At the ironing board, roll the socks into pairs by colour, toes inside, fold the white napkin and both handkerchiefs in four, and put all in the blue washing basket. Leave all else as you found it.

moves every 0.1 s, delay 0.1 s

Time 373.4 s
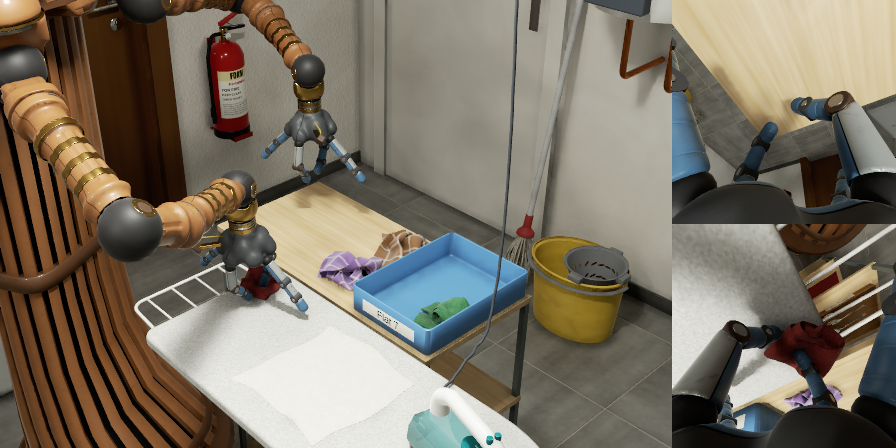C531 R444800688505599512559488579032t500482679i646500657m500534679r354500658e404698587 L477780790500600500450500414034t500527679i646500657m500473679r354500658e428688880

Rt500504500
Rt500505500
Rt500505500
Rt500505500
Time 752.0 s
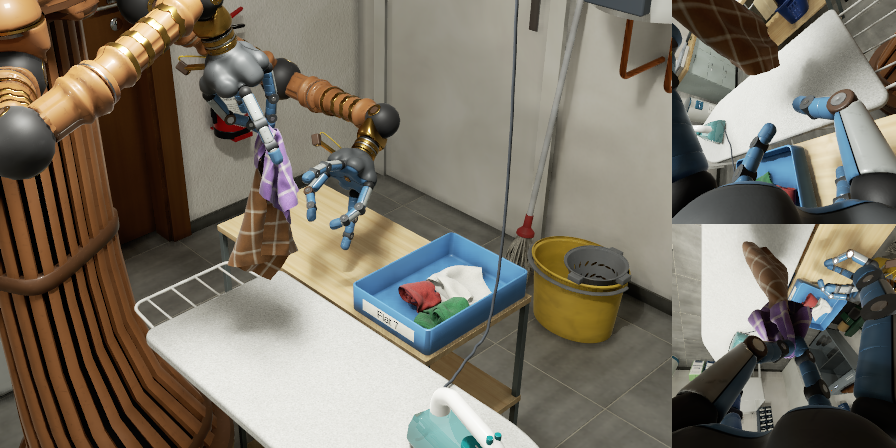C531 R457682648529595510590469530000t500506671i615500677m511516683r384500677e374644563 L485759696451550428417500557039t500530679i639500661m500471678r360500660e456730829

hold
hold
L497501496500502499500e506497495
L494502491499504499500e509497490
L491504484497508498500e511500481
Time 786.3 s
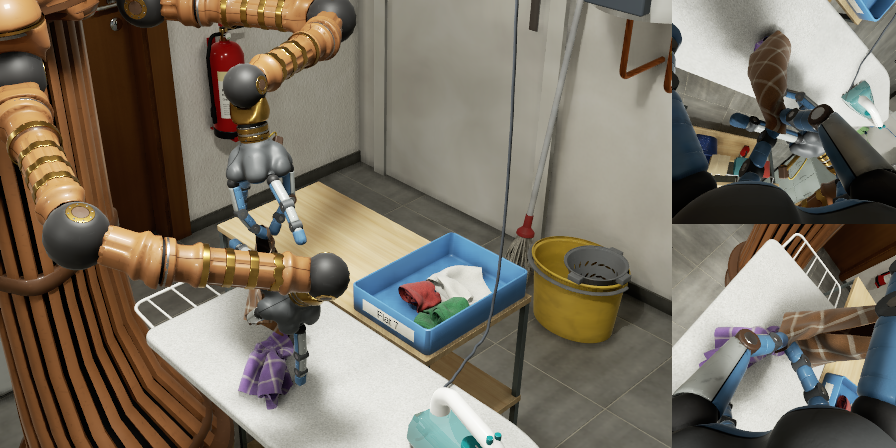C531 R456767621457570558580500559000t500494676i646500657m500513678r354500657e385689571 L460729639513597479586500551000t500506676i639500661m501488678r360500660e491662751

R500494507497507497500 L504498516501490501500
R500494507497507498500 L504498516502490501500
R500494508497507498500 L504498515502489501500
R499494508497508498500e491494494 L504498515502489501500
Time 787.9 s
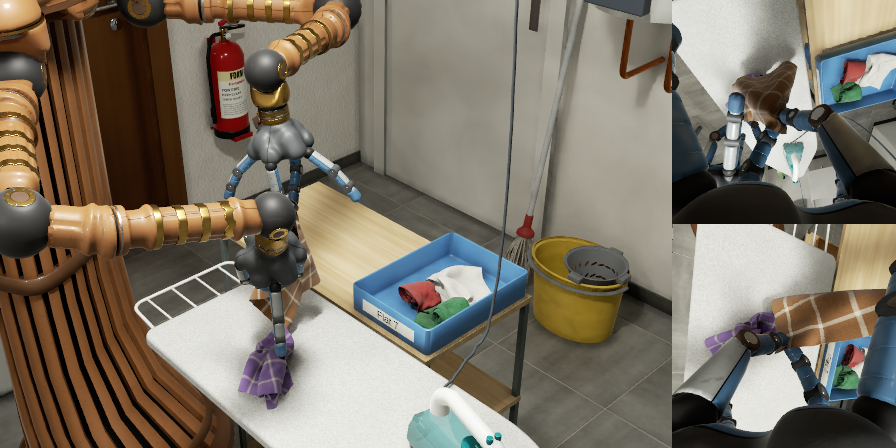C531 R459758633493587549599500514000t500494676i646500657m500513678r354500657e368675562 L470730666513599496529501596000t500506676i639500661m501488678r360500660e494663769

R500493510496508499500 L505502516501487502500
R501493510496509500500 L505503516501487502500e501503512
R501494510495509500500 L505503516501487502500e501503513
R500494510495508500500 L505503516500487502500e500505512
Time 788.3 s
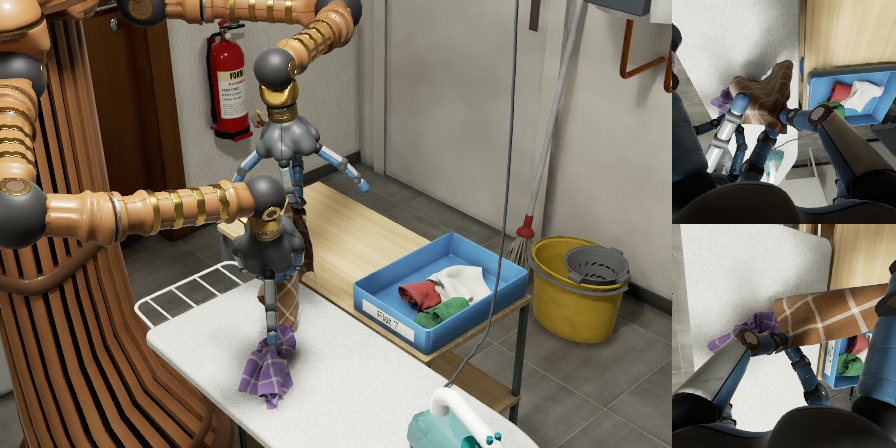C531 R460756637499590543600500501000t500494676i646500657m500513678r354500657e369670561 L473731673510599499509500600000t500506676i639500661m501488678r360500660e494665774

R500493510495508500500 L506503516500487502500e500506512
R501493510495509500500 L505504516500487502500e500504512
R501494510495509500500 L505504515500487502500e500506514
R501493510495508500500 L505503514500488502500
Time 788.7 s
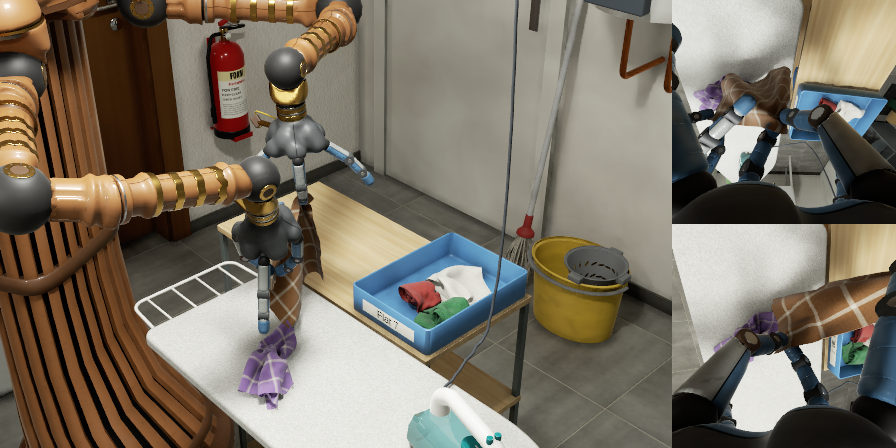C531 R460754640504594535599500487000t500494676i646500657m501513678r354500657e371664562 L475733679507600501488500599000t500506676i639500661m501488678r360500660e495667781

R501494510495508500500 L505505515500488502500
R501494510495508501500e515485505 L505505514500488501500
R500494509495508501500 L505505514499488501500
R500494509496508501500 L505505514499488502500
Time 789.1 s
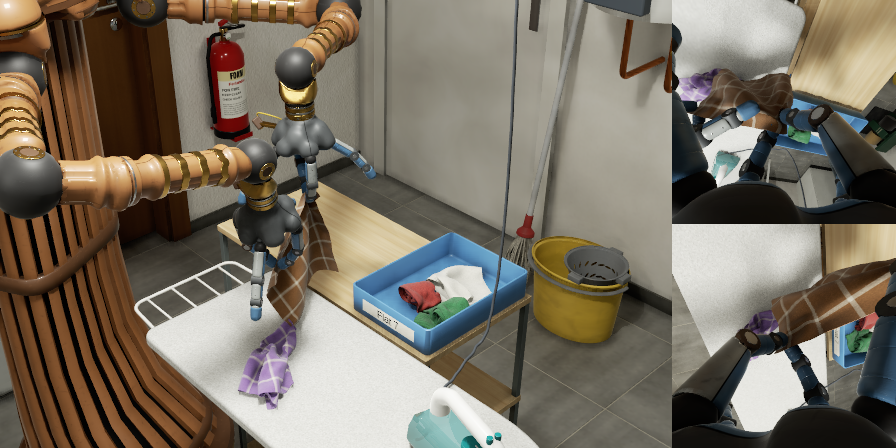C531 R461751644507596527597500475000t500494676i646500657m501513678r354500657e377657563 L478736685504600501470500595000t500506676i639500661m501488678r360500660e494670787

R501494510496508501500 L504505513499488502500
R501494509496508501500 L504504512499488502500
R501495509496507502500 L503505511499488502500
R501495509496507502500 L503505511499489501500
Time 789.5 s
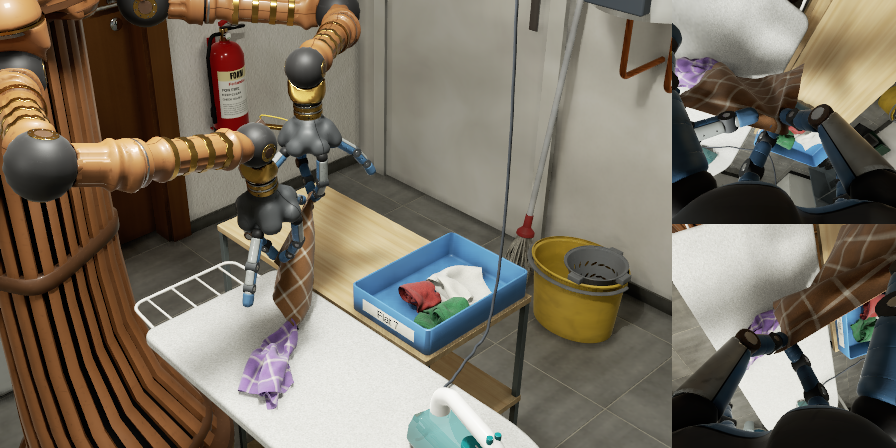C531 R462749647508598520593500463000t500494676i646500657m501513678r354500657e382653566 L480738690501600500452500588000t500506676i639500661m501488678r360500660e493674794

R501495509495507501500 L504505511499489501500e498504511
R500495508496507502500e518489510 L504505511499489501500
R501494508496507502500 L503505510499490501500
R501495507496507502500 L502505509499490501500
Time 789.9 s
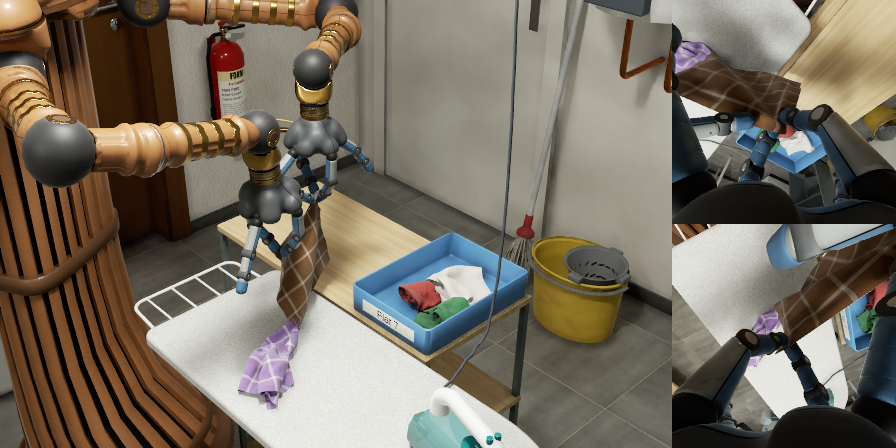C531 R463747650507599513588500453000t500494676i646500657m501513678r354500657e389647570 L482741694499600499438500578000t500506676i639500661m501488678r360500660e492676799

R500496508497506502500 L502505509499490501500
R501496507497506502500 L503505508499491501500
R501496507497506502500 L503505508499491501500
R500496506497506502500 L502504508499491501500
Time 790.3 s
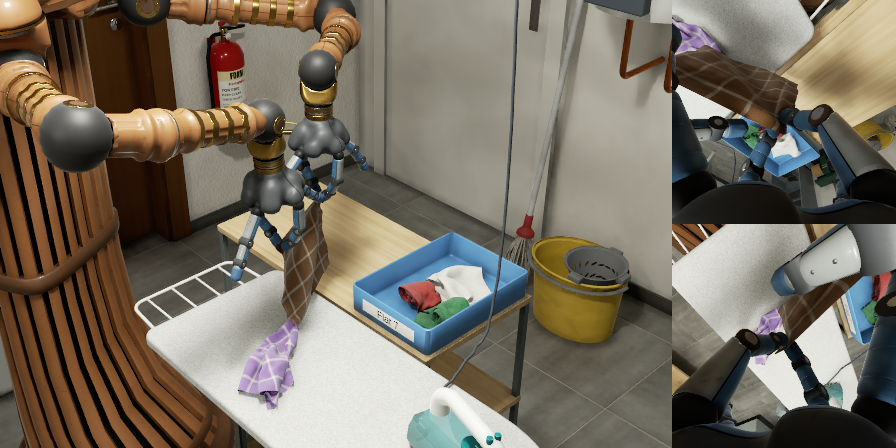C531 R464746653505600507583500444000t500494676i646500657m501513678r354500657e395645573 L484743697497600497427500568000t500506676i639500661m501488678r360500660e491679804

R500496506497505501500 L501504507499492501500
R500497504
L499500502500499500500
hold
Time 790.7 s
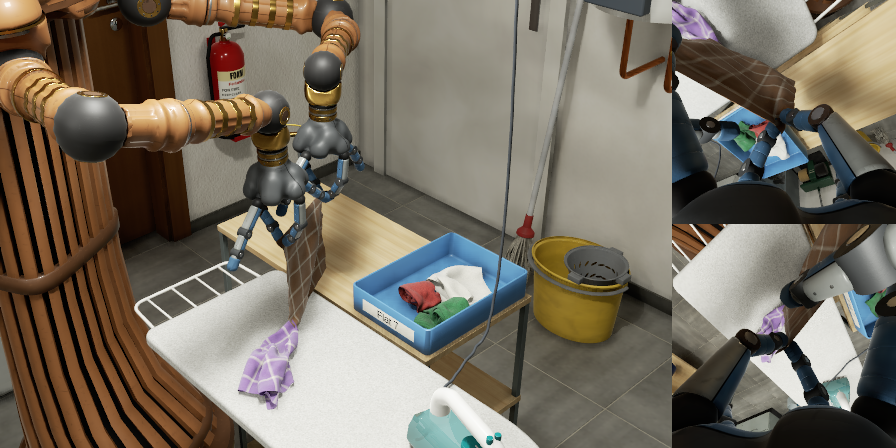C531 R464745655504600504580499439000t500494676i646500657m501512678r354500657e398643575 L484745700496600496421500561000t500506676i639500661m501488678r360500660e490681806

hold
L499499500
R498499500500501500500
hold
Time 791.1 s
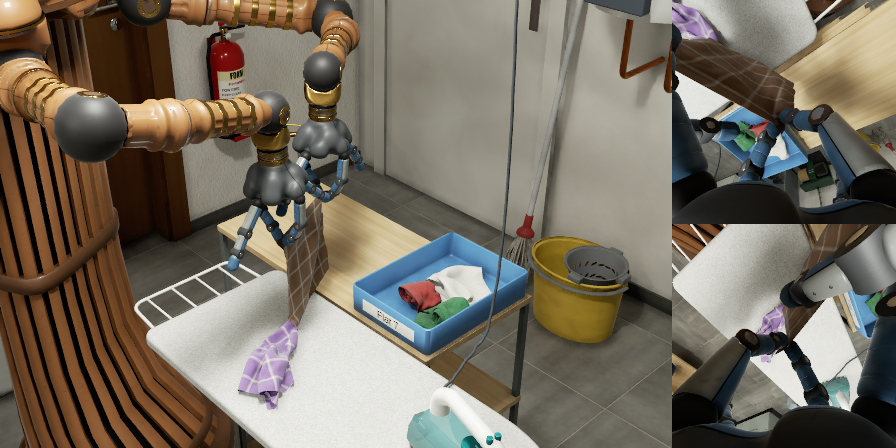C531 R464745655504600504580499439000t500494676i646500657m501512678r354500657e398643575 L484745699497600496421500561000t500506676i639500661m501488678r360500660e490681806

L499499500
hold
hold
hold
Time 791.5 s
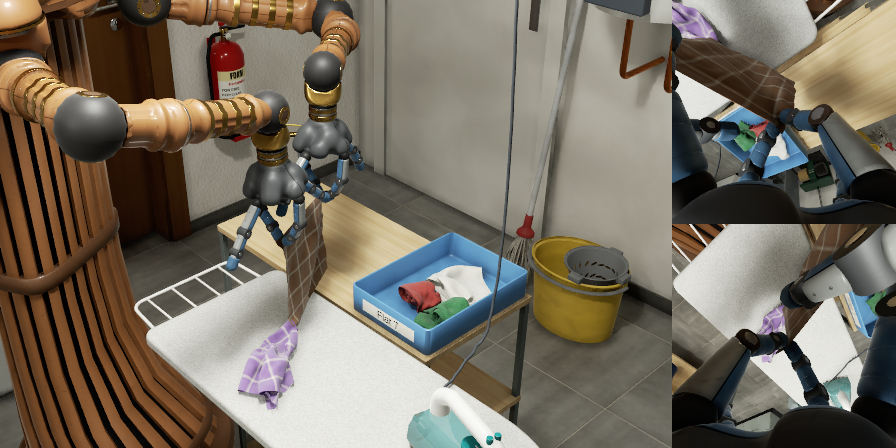C531 R464745655504600504579499439000t500494676i646500657m501512678r354500657e398643575 L484745699497600496421500561000t500506676i639500661m501488678r360500660e490681806

hold
hold
hold
hold
hold
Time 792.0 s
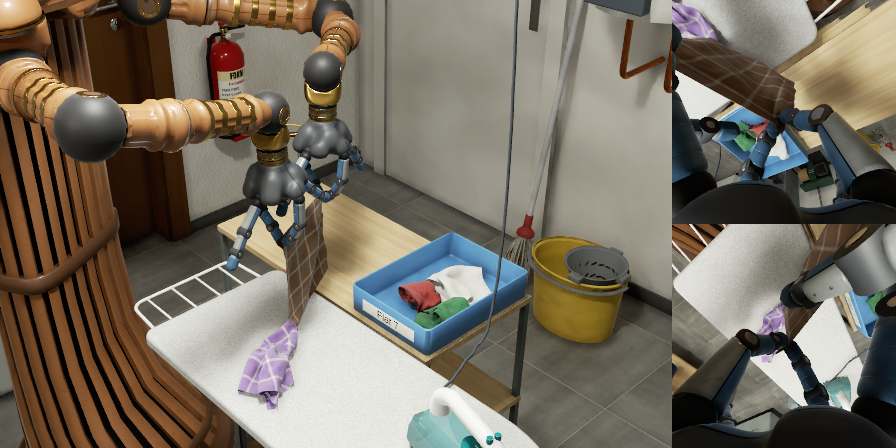C531 R464745655504600504579499439000t500494676i646500657m501512678r354500657e398643575 L484745699497600496421500561000t500506676i639500661m501488678r360500660e490681806

hold
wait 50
R498501501 L497501501
R495503503 L495503502499500499500
R491506505499500499500 L492506504499500498500
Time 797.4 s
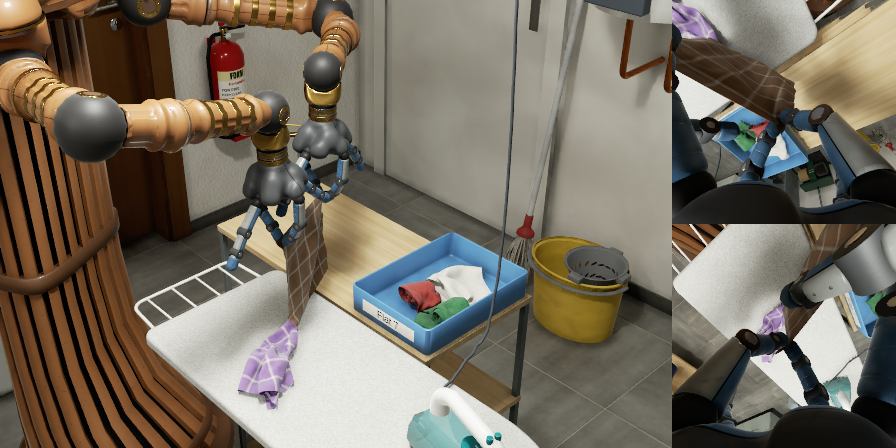C531 R464745655504600504579500439000t500494676i646500657m501512678r354500657e398644575 L484745699497600496421500561000t500506676i639500661m501488678r360500660e490682807

R488509506498500498500 L488509505498500498500
R485512507498500497500e502503501 L485512506498500498500
R484514508498500497500e503504502 L484514507498499497500e496508509
R484514508498500498500e504507501 L483514508498500497500
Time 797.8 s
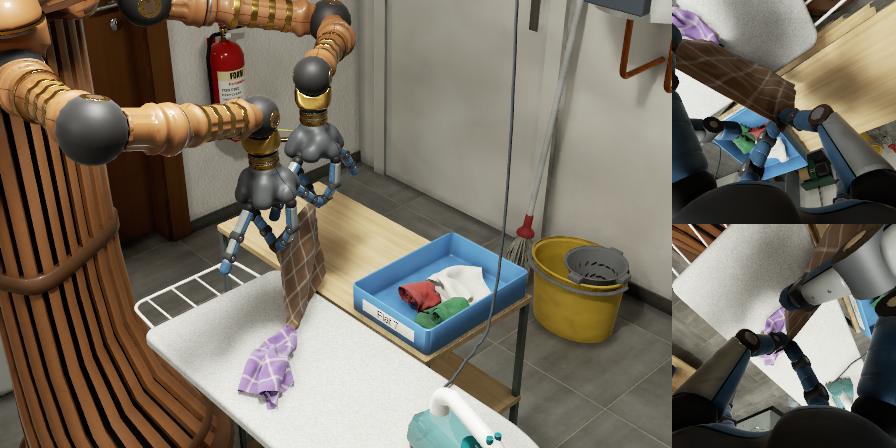C531 R458750657507600501579495439000t500494676i646500657m501512678r354500657e399645575 L479750701500600493421504561000t500506676i639500661m501488678r360500660e488686810

R484514507499500498500e503509501 L484514507498500498500
R484516507499500498500e504510502 L484515507
R484515507499500498500 L484515507499500499500
R484515507499500499500 L484515507499500498500
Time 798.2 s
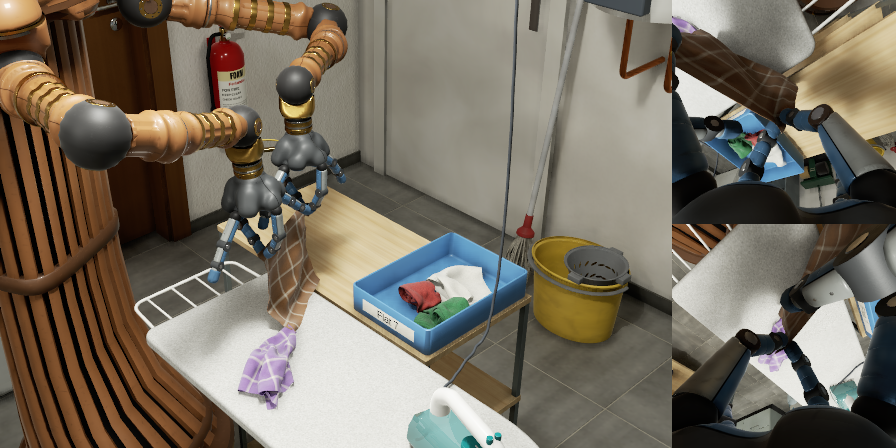C531 R452757661510600499579492439000t500494676i646500657m501512678r354500657e400649576 L472757704503600491421508560000t500506676i639500661m501488678r360500660e485690814

R484515507499500499500 L484515507
R483515507500500500500 L484515507
R484514507501500501500 L484515507501500502500
R484515507502500502500e501512500 L484515507502500503500
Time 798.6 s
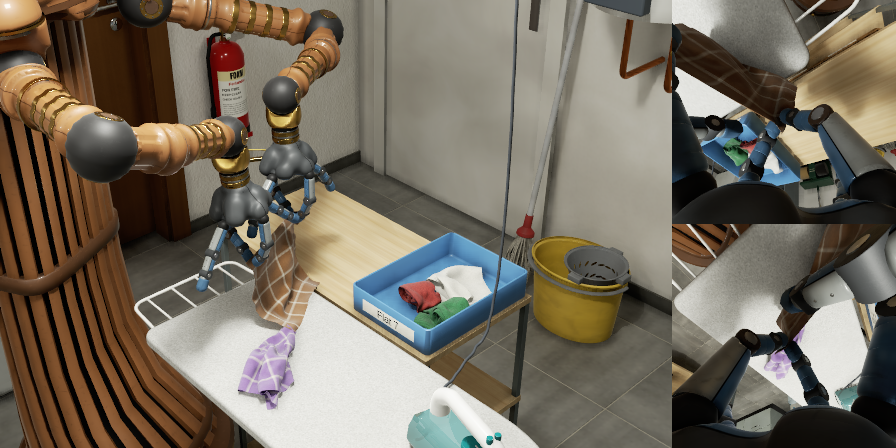C531 R445764664511599499579491439000t500494676i646500657m501512678r354500657e401655576 L466764708504599490421509560000t500506676i639500661m501488678r360500660e483695816

R485515506502500503500 L485515506502500503500
R484515506502500503500 L484515507502500503500
R484514507502500503500 L485514507502500503500e497507500
R486513506502500503500 L486513506502501502500e498505499
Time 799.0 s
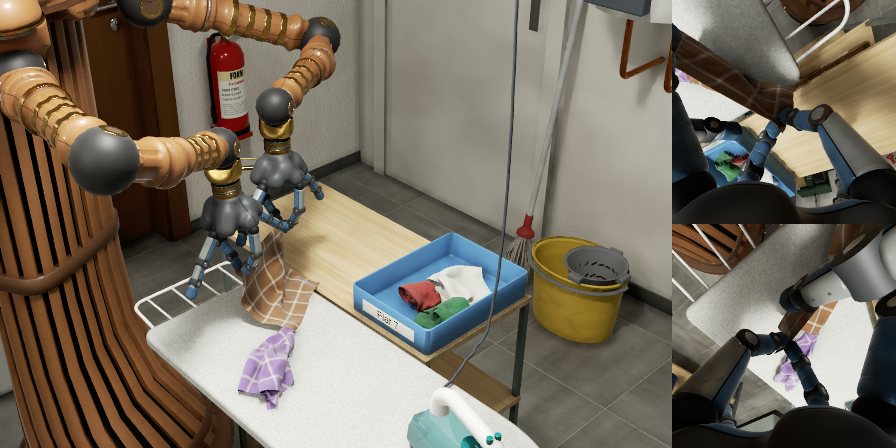C531 R439771667506600502579496439000t500494676i646500657m501512678r354500657e401661576 L459771711499600493420504560000t500506676i639500661m501488678r360500660e481699817

R488511505 L488511505502501502500e498506499
R491508503501500501500 L491507504e499504499
R494504502 L494504502
R497501501
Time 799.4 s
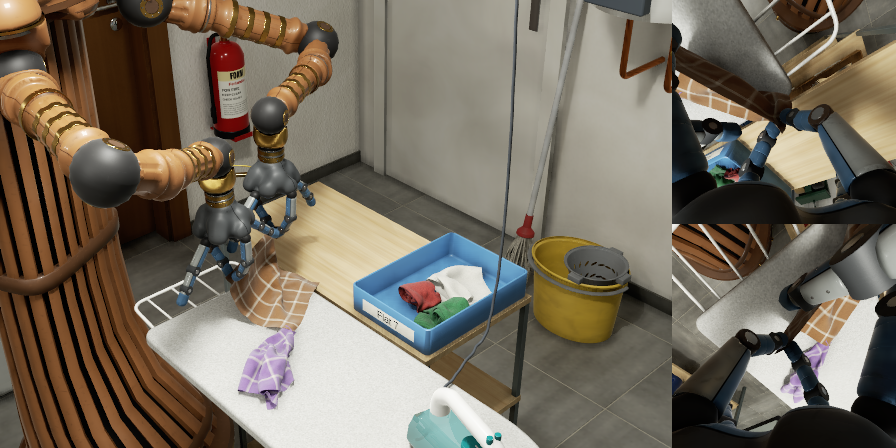C531 R434775668504600504579499439000t500494676i646500657m501512678r354500657e401664575 L455776712497600496421501561000t500506676i639500661m501488678r360500660e481701817

hold
L499499501
hold
hold
hold
R499500500
hold
R499500500
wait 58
R499499500500499500500
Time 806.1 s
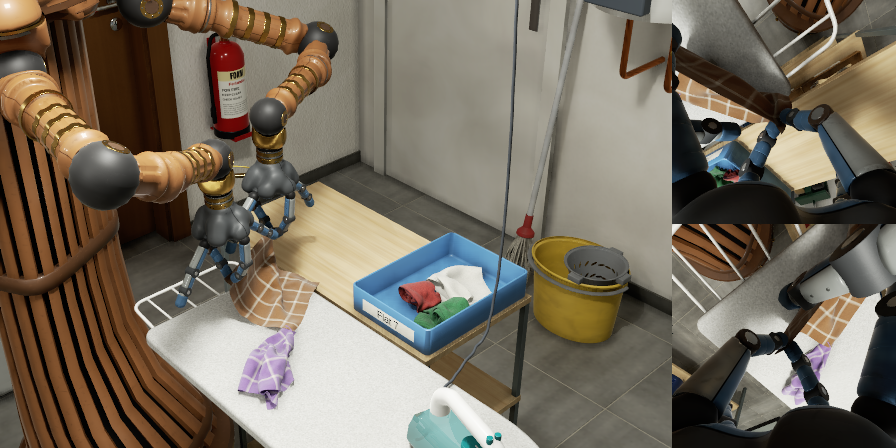C531 R434776668504600504579499439000t500494676i646500657m501512678r354500657e400665575 L454776713497600496421500561000t500506676i639500661m501488678r360500660e481701817

R499499498 L497500499500499500500
R501500495500498501500 L495500497500497501500
R503500490501495501500 L493499493501495501500
R505500487501493501500 L492500490501493501500
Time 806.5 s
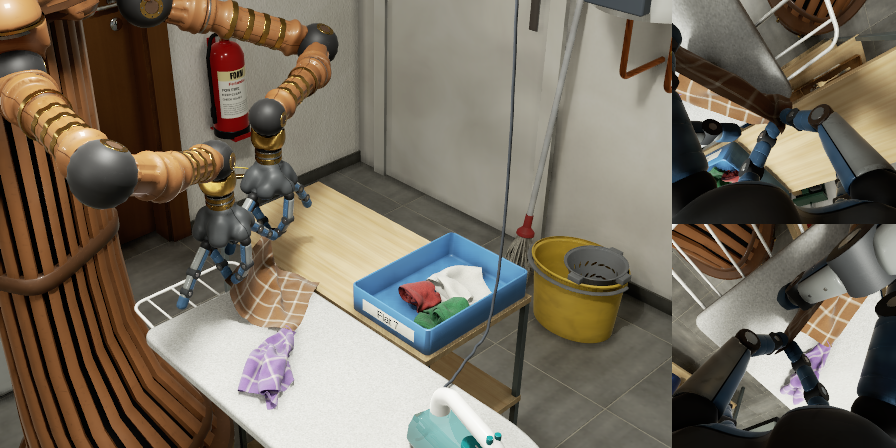C531 R435776666502600504582501442000t500494676i646500657m501512678r354500657e399663574 L453776711496600496418499558000t500506676i639500661m501488678r360500660e481703814

R507500485501491502500 L492501489501492501500
R509501486501491502500e497489497 L496501491501491502500
R512503489502494504500e500494499 L502503493502494504500
R514505492503497506500e503499501 L508506495503498506500
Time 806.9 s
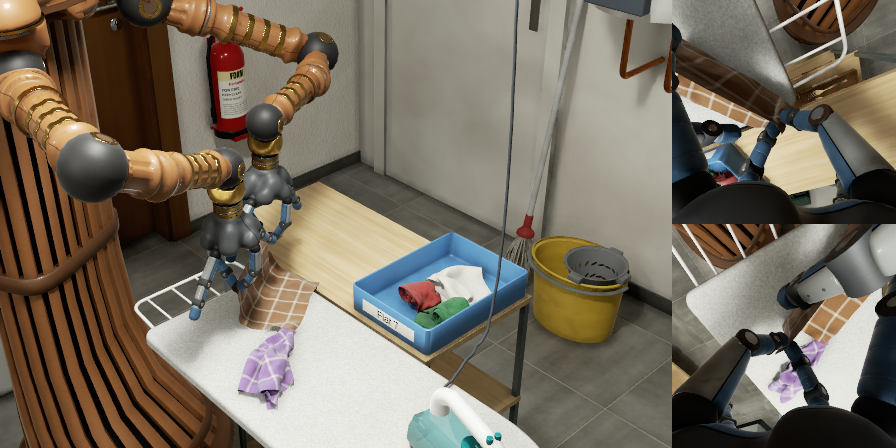C531 R439777660498600507588505453000t500494676i646500657m501512678r354500657e397659573 L451777707493600498412495548000t500506676i639500661m501488678r360500660e481706809

R516509495504499507500 L514508496503500507500
R517511497504500507500 L517510496503500507500
R516512497503500507500 L516512497503500507500
R516511497503500506500 L515512497503501506500
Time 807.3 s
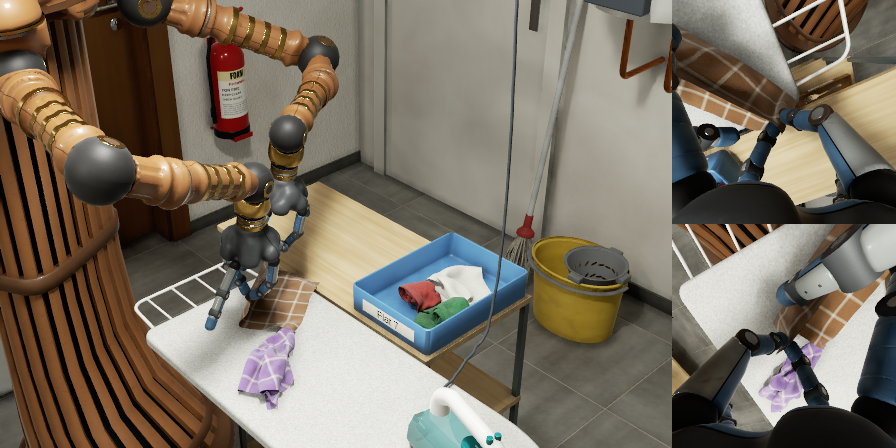C531 R446782658487598513587518454000t500494676i646500657m501512678r354500657e400664575 L458782705482598504413482547000t500506676i639500661m501488678r360500660e481707806

R515511497503500506500 L514511497503501506500
R514512496503499506500 L514511496503500506500e503500487
R514512496503499505500 L514511496503500505500
R514512496503500505500e511514510 L513512497503500505500
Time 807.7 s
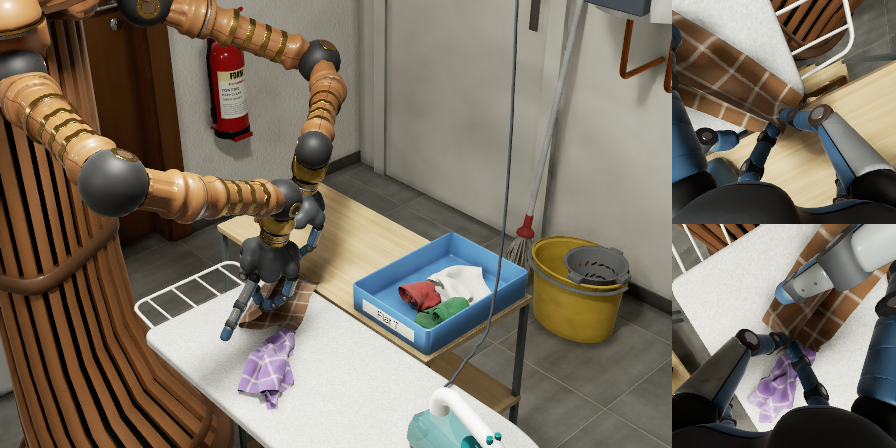C531 R453787656477596518586528457000t500494677i646500657m501512678r354500657e404671578 L464787703473596509416472547000t500506676i639500661m501488678r360500660e482708801

R513512497503500505500e512514511 L512513497503500505500
R513513497502500505500e510518511 L512514497502500504500
R512513497502500504500e510521512 L512514497502500504500
R512513497502500504500e510518512 L512514498502500504500
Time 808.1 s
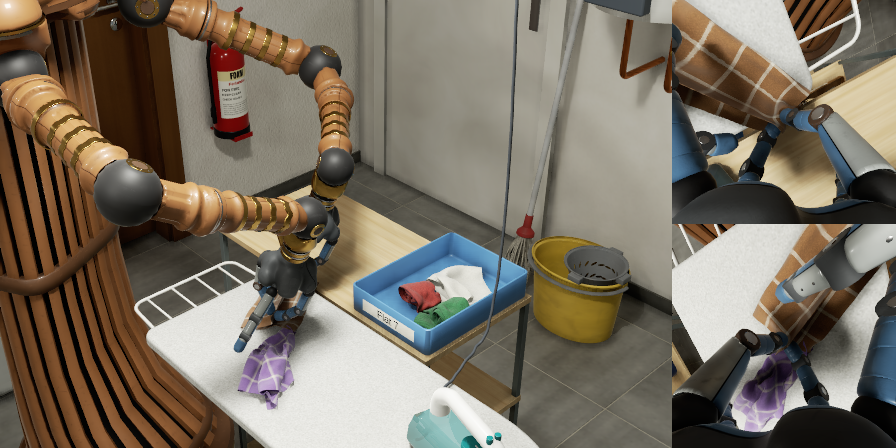C531 R459793655470593522583537458000t500494677i646500657m501512678r354500657e408678582 L470793702465593513419463545000t500506676i639500661m501488678r360500660e482710795

R510512497502500503500 L510513498502500503500
R509509499501500502500 L508511498501500502500
R506506498500500502500 L506507499501500501500
R503504500 L503504500
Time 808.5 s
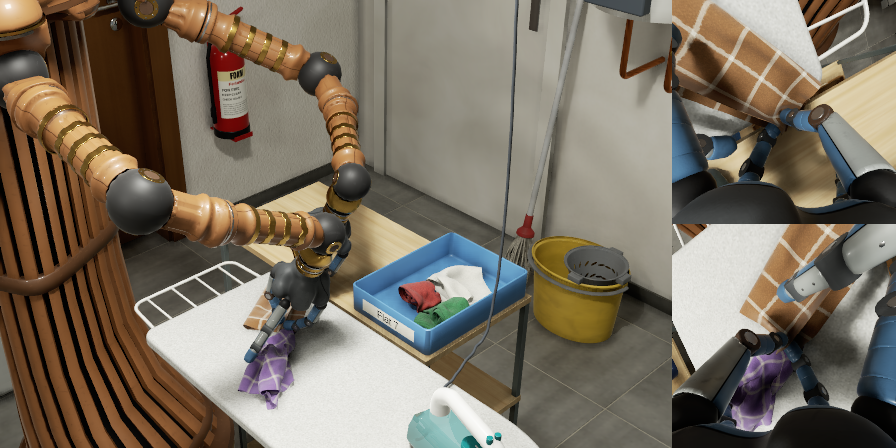C531 R463797653465591524581542459000t500494677i646500657m501512678r354500657e411683586 L474798701461591515421458544000t500506676i639500661m501488678r360500660e482712790

L500502500500500500500
hold
hold
hold
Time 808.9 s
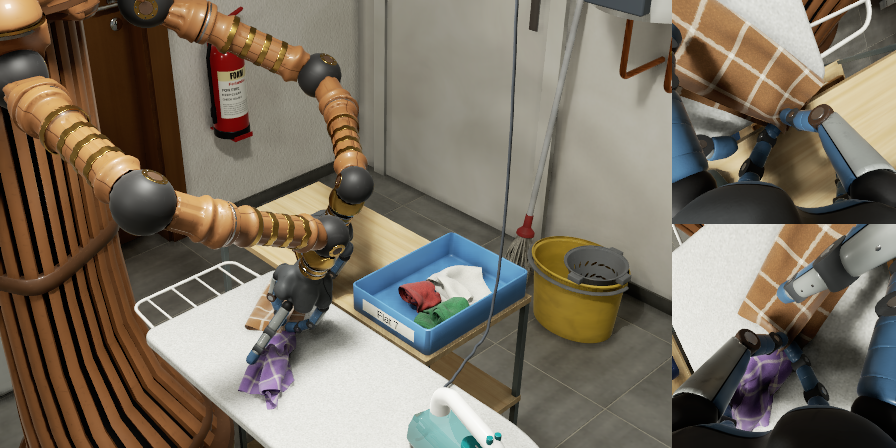C531 R463798653465591524581542459000t500494677i646500657m501512678r354500657e411683587 L474799701461591515421458544000t500506676i639500661m501488678r360500660e482712790

R500499502 L500499503
R500499504 L501499504
R500499505 L501499505
R500499505 L500499505
R500499505 L500499505
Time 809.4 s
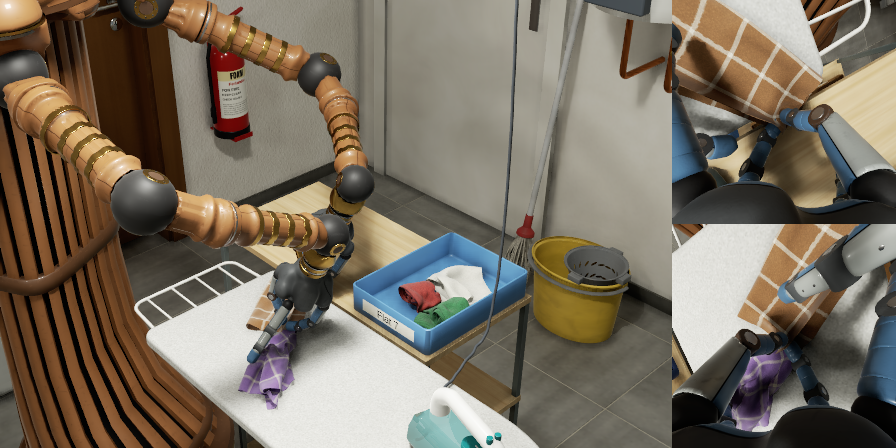C531 R464798655465591524581542459000t500494677i646500657m501512678r354500657e412684587 L475799702461591515421458544000t500506676i639500661m501488678r360500660e482712792

R500499505 L501500504
L500500503
hold
hold
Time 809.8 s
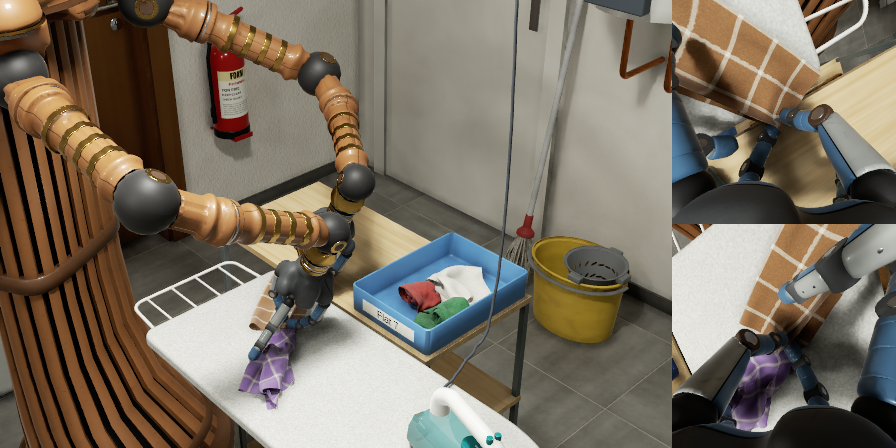C531 R464798656465591524581542459000t500494677i646500657m501512678r354500657e412684588 L475799703461591515421458544000t500506676i639500661m501488678r360500660e481712793

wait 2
Lt500508502m499497501
Lt500509501
Lt500509500
Lt500509500
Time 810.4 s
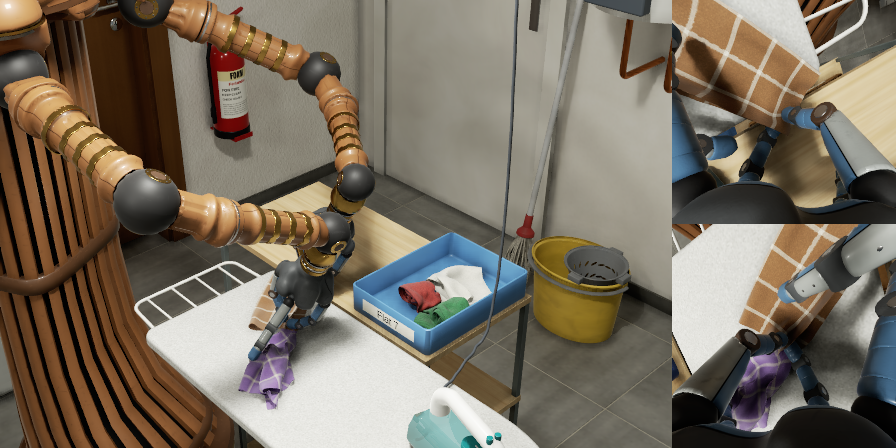C531 R464798656465591524581542459000t500494677i646500657m501512678r354500657e412684588 L475799703461591515421458544007t500513677i639500661m500486678r360500660e481712793

Lt500510500
Lt500510500
Lt500510500
Lt500511500
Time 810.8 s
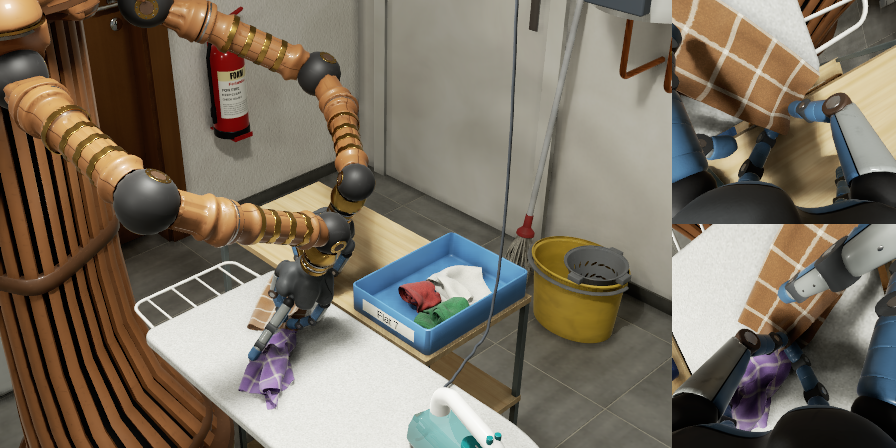C531 R464798656465591524581542459000t500494677i646500657m501512678r354500657e412684588 L475799703461591515421458544019t500524676i639500661m500485679r360500660e481712793

Lt500513501
Lt500515502
Lt500516502
hold
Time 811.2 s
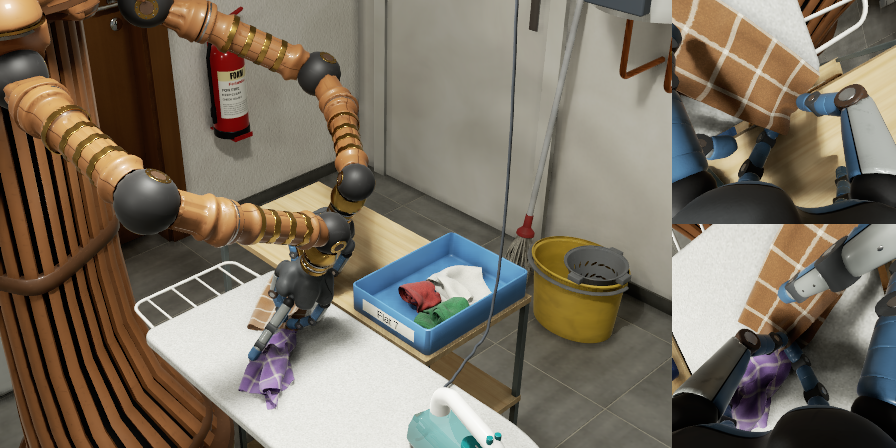C531 R464798656465591524581542459000t500494677i646500657m501512678r354500657e412684588 L475799703461591515421458544036t500541678i639500661m500485679r360500660e481712793

hold
hold
Rt500492500m499502501 Lt500501500
hold
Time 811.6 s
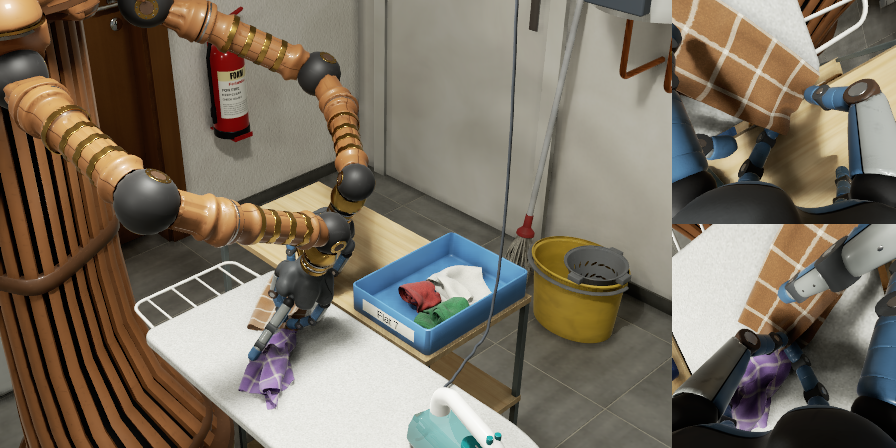C531 R464798656465591524581542459000t500493676i646500657m501512678r354500657e412684588 L475799703461591515421458544044t500549679i639500661m500485679r360500660e481712793

Rt500491500
Rt500491500
Rt500491500
Rt500490500
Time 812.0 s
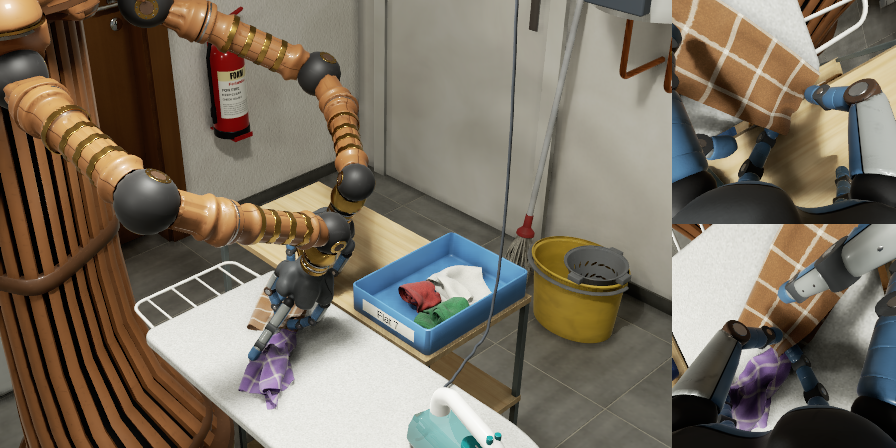C531 R464798656465591524581542459014t500481676i646500657m500514679r354500657e412684588 L475799703461591515421458544045t500550679i639500661m500485679r360500660e481712793

Rt500490499
Rt500489500
Rt500487501
Rt500484503m500501500
